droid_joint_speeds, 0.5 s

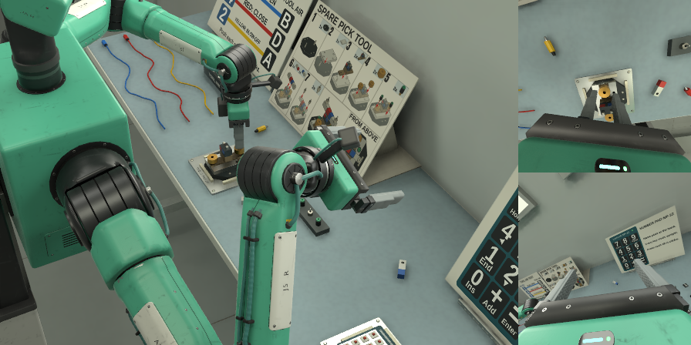R joints 11 65 45 138 80 -87 -135, 434 -425 1359, 90 18 -40, 4 -94 -34, 110. L joints 71 49 -85 115 -105 87 45, 502 208 960, -1 0 -100, -37 -93 0, 28. Torso joints 726. Base. Camera -122 -1189 2125, 33 69 -64, 89 -45 -2

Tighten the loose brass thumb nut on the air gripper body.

[0.00, 0.01, 0.00, 0.00, 0.00, 0.00, 0.00, 0.00, -0.18, -0.03, 0.11, -0.04, -0.12, 0.02, 2.05, 0.74, -0.003, 0.000, 0.000, 0.000]
